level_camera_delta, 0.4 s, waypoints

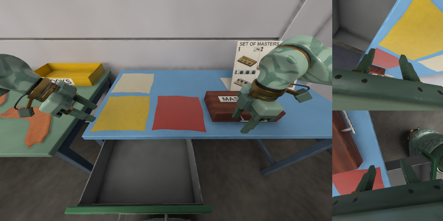R 259 305 238, 0 100 -1, -1 -1 -100, 57. L -274 298 280, 52 84 17, -33 2 94, 56. Base. Head 0 46. Camera 1248, 0 72 70, 100 0 0

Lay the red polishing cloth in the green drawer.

R500500500500500500500 L648516520489538534500 B500500500 E499500
